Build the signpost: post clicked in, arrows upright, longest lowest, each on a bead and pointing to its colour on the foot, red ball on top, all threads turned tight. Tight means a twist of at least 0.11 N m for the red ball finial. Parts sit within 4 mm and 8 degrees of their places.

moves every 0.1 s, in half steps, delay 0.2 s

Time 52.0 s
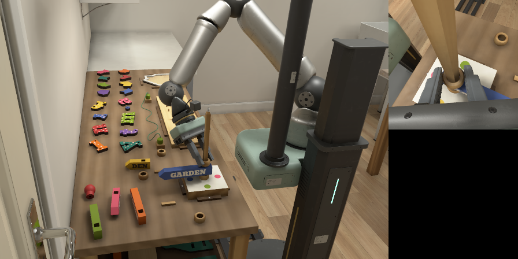C528 R517645473548570448427500432029e535542551

hold
R500502500500500500517
hold
hold
hold
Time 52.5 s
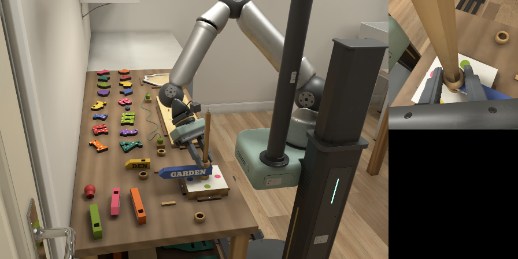C528 R517645473548570448427500432046e535542551

R492490504
R483474513
R465458516
R447450513502502500500
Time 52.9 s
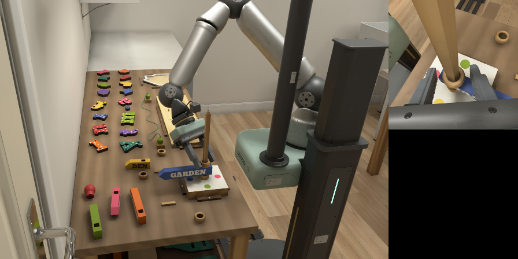C528 R516644473548570448427500432046e536541551

R428454500504508502500
R417464480504516504500
R412482460506522506492
R413498448506524506500e468516468
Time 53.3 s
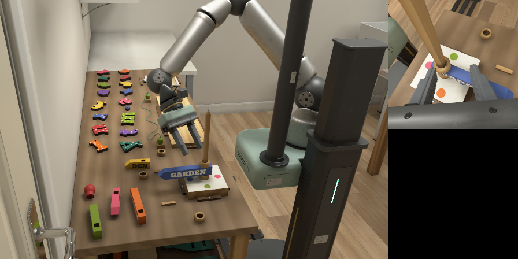C528 R503633475545572447424501435046e536539548

R417510442506524506500e464524464
R421520438508524506500e464524454
R429530435508524506500
R435540437508524506500
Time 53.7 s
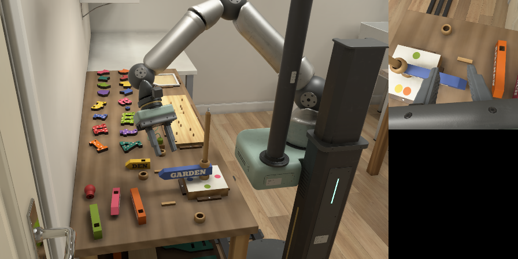C528 R484633463533576444413501450038e528544539

R445548447506522504500
R462552456504516504500
R477550471504510504500
R491542482502506502500
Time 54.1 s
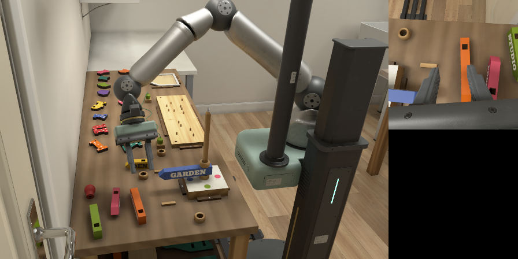C528 R471642450522580444406501465038e521551529

R498528492
R500512498
hold
hold
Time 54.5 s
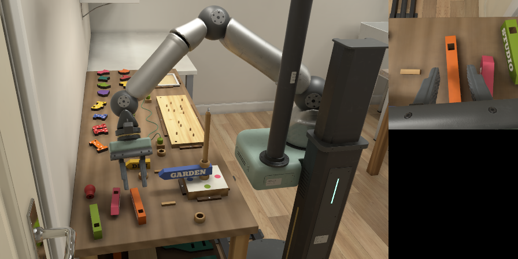C528 R469650447519581444405500468038e518554526

hold
R505514488
R511528473
R512538467
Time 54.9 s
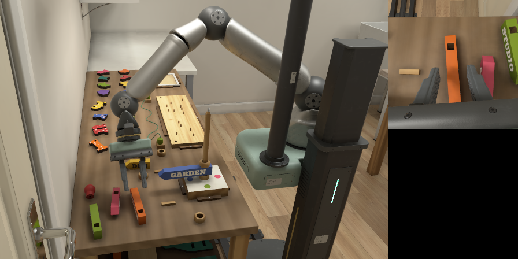C528 R469651446519581444405500468038e518555526

R513542469
R511538475
R507532482
R505522488
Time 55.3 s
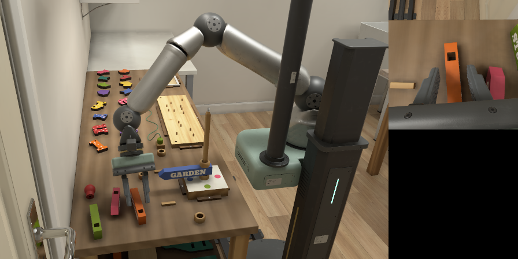C528 R472660439519581444405500468038e515559522

R504516492
hold
hold
R500500500500500500462
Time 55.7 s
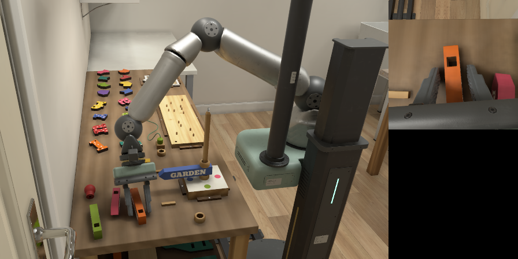C528 R473663437519581444405500468038e514562520

hold
hold
hold
R500496500
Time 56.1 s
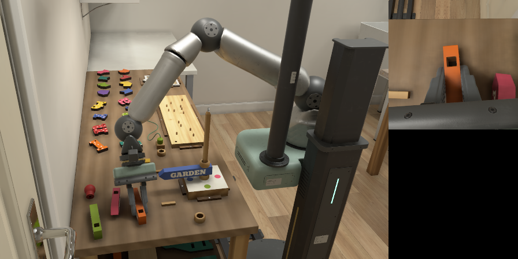C528 R473663437519581444405500468019e514562520

R500474500
R502448502
R508424508
R513408511e537440518
R519400517502502500500e545434522
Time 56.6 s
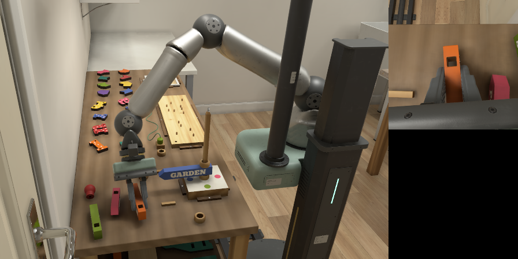C528 R473655438519581444405500468019e518554521

R525402523502504500500e553432521
R531402526500504500500e561432521
R534404532
R538408536500502498500
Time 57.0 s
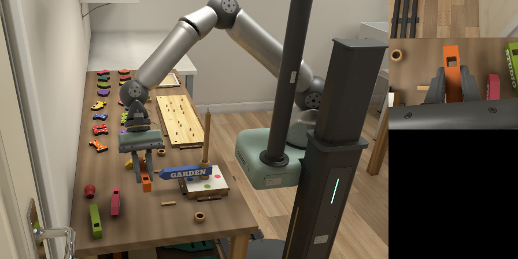C528 R478634442517581445405500470019e529539526

R544414538500504498500
R548418544500504500500
R553422549500504500500
R557428551
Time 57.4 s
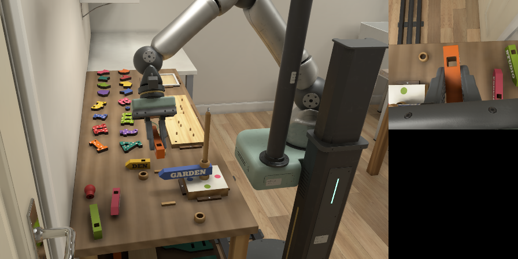C528 R487614450515581444404500473019e547525531

R561434555500502498500
R563444561500502498500
R565456563500502500500
R563470557500502500500
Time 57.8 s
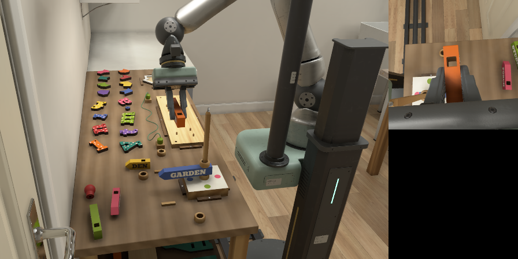C528 R501597464514582444403500476019e570513529

R554484547
R538502538
R525512527
R513510513
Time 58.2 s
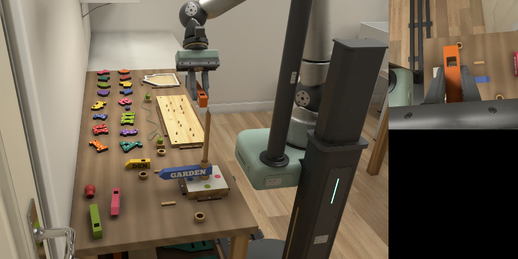C528 R512593474513582444403499477019e588509518

hold
hold
hold
R502514500500502500500
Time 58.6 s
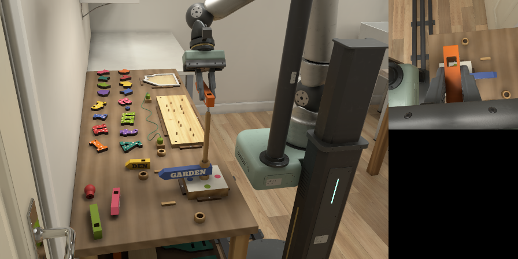C528 R515595477513582444403500477019e589509517

R502528500
R500534500500502500500
R500534500
R500542500
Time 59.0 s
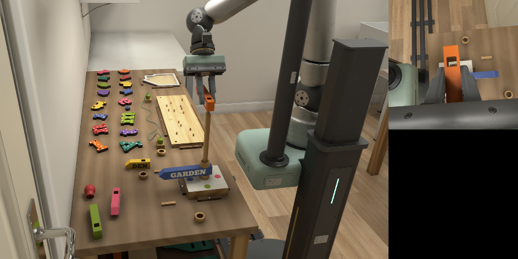C528 R515600477513581443402500478019e587509519

R500550500
R500562502
R500572500
R500578500
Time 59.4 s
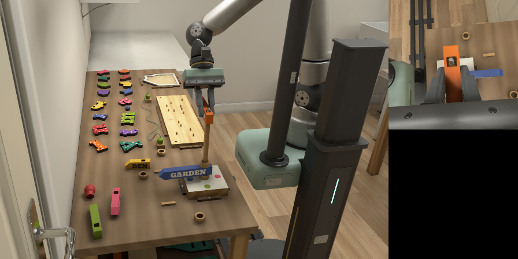C528 R515611477513581443402500478019e580511526

R500578500
R500574500
R498570502
R500560502e448530533
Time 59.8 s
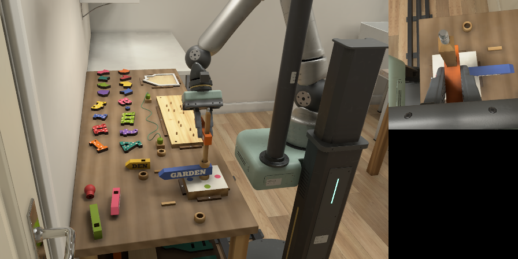C528 R515628477513581443402500478019e566516537

R500548500e457526526
R500534500e471520515
R500524500
hold
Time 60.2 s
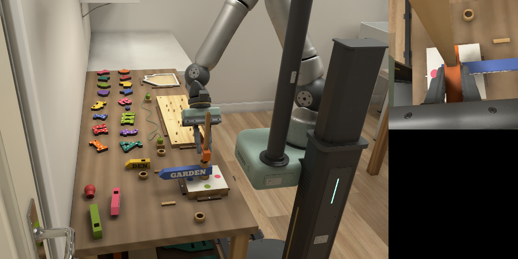C528 R515639477513581443402500478019e556522543

R500502500
hold
hold
R500500500500500500517
hold
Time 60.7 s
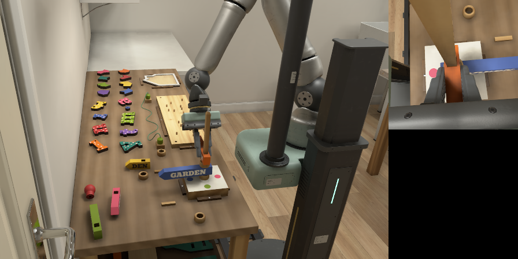C528 R515641477512581443402500478019e555523543

hold
hold
R496488506
R493470518
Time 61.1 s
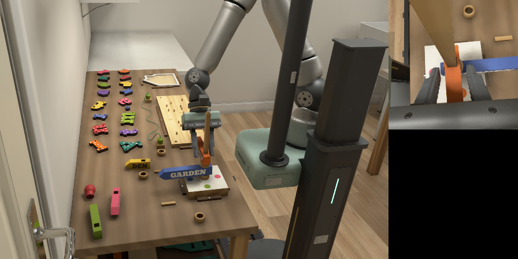C528 R515641477512581443402500478036e555523543

R480454533500504500500
R462446544500508498500
R444454543498516498500
R434476533496528500500
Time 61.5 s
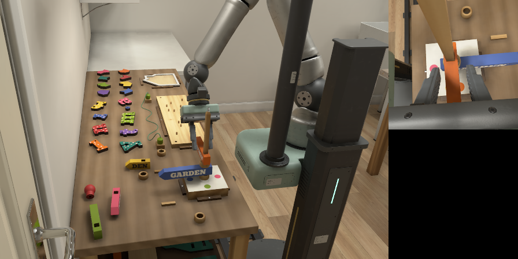C528 R512633482511581443402500480036e562519542

R427500526496534500511
R425516520496536500500
R426526512496536500500
R430534507496536500500
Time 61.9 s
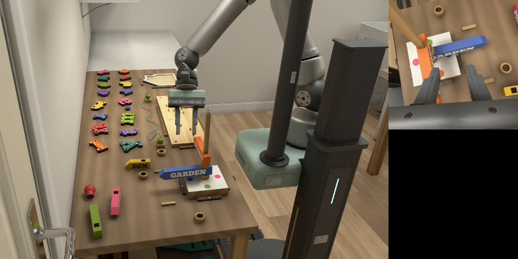C528 R497629489499580440400500501047e559522545

R434540505496534502500
R438546503496534502500
R448550499498532502500
R458552496498528502500
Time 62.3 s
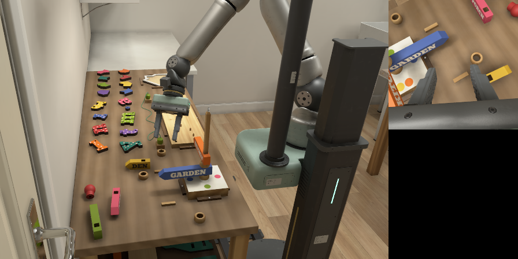C528 R482637491483578440404501528047e550529550

R472548495498520502500
R484542495500510502500
R492528494
hold
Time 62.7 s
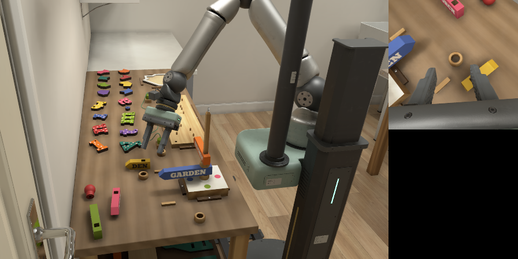C528 R473648490471577443411500545047e542537554

R500502500
hold
hold
R495512488
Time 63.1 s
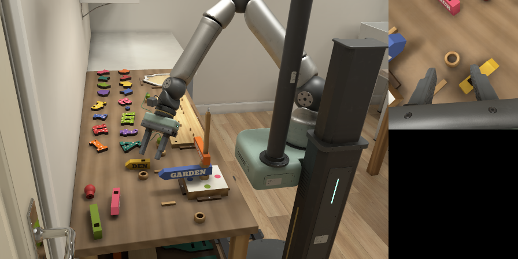C528 R473651489471577443411500545047e541538555

R489526475500502500500
R484536467
R484538467
R487536473498500500500
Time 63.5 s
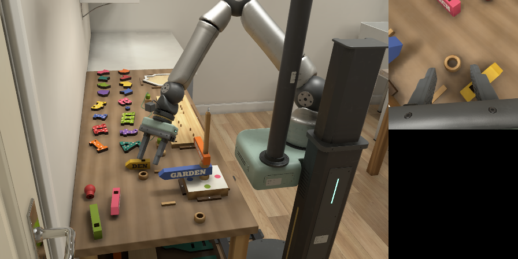C528 R471656485470577443411500546047e536543554

R493532478
R495522486
R496514492
R498508498
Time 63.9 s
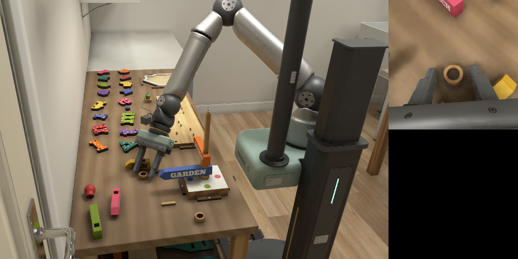C528 R468663480470576442411500546047e530550554

hold
hold
R500500500500500500460
R500500500500500498460
R500500500500500498460
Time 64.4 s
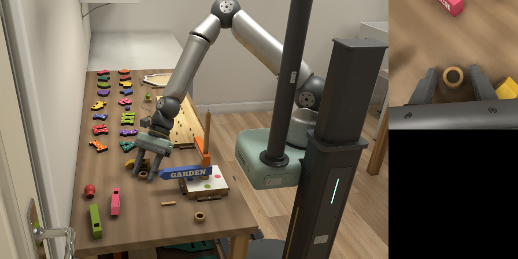C528 R468663479470576443411500546047e529551555

R500500498500500500490
R500496498500500500490
R502474500500500500490
R504448500
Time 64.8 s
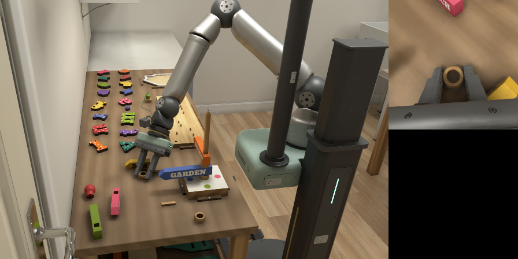C528 R468663479471576442411501546029e529550554

R510422498500496500500
R516404497500490500500
R524396495500480500500e564424461
R530396495500472500500e564436467
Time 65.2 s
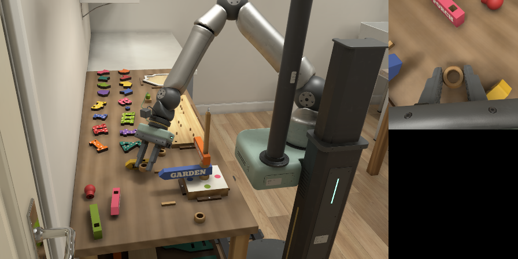C528 R470650479472576442410500544029e539536547

R538396494500470500500
R544398492500468500500
R552402491500468500500
R558406491500468500500
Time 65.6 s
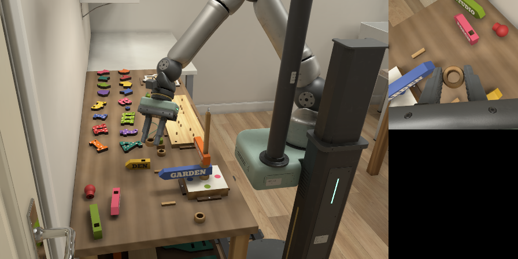C528 R477627478484577438403500525029e553523540

R566410489500468500500
R572416488498468498500
R580424488498468498500
R585434488500468500500
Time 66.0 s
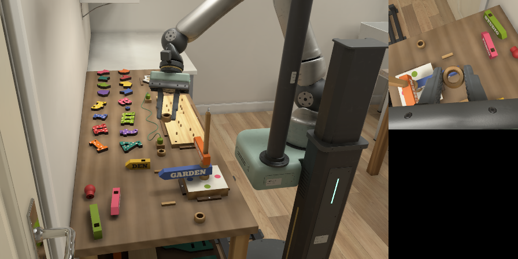C528 R491606476499577436400499502029e569514532

R583454486500474500500
R576474488498482498500
R558496491498490498500
R538510494
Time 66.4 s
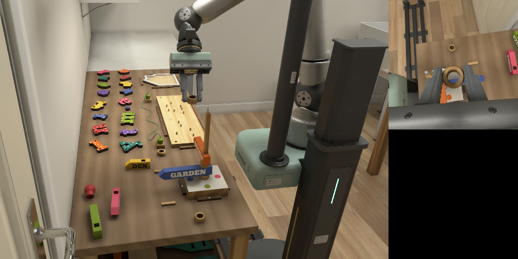C528 R509594473512577437402500481029e584509521

R518510497500498500500
hold
hold
hold
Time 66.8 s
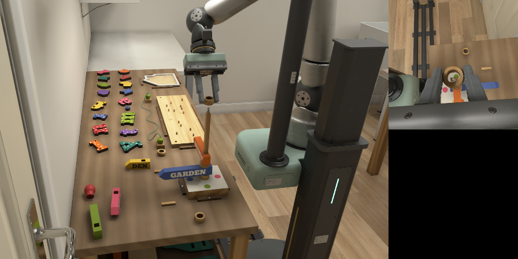C528 R516595472514577438402500478029e588509517

R500516500
R500530500
R500534500
R500536500
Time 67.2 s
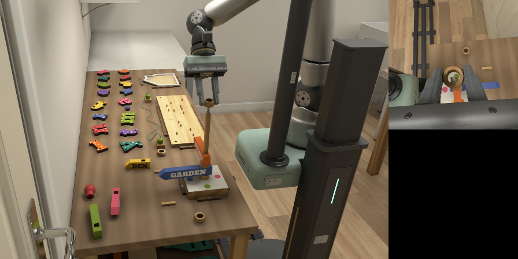C528 R516598472514577437403500478029e586509519

R500544500
R500554502
R500566502
R500576500
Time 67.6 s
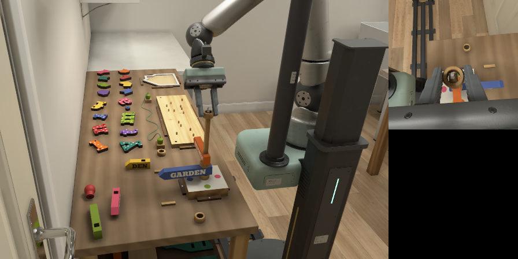C528 R516608472514577437403500478029e580510525

R500578500
R500574500
R500564500
R500552502
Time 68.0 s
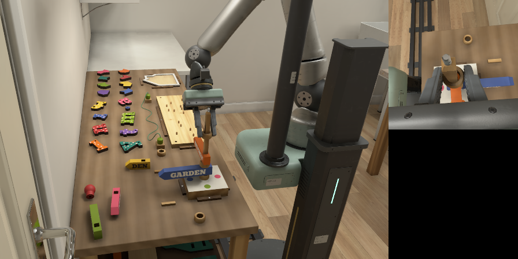C528 R516625472514576437403500478029e566516534

R500536502
R500524500
R500512500
hold
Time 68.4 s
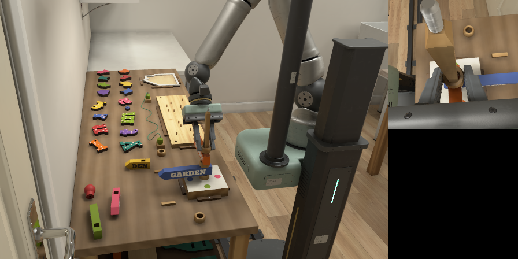C528 R516634472514577437402500478029e559520539

hold
hold
R500500500500500500517
hold
hold
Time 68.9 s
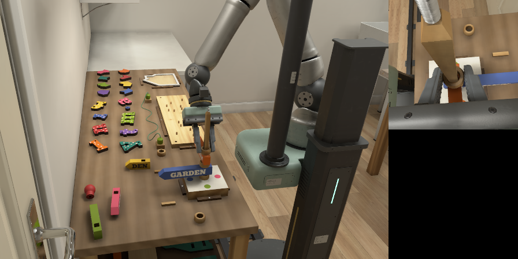C528 R516634472514577437402500478031e558520539

hold
R496488508
R491468522
R480450535
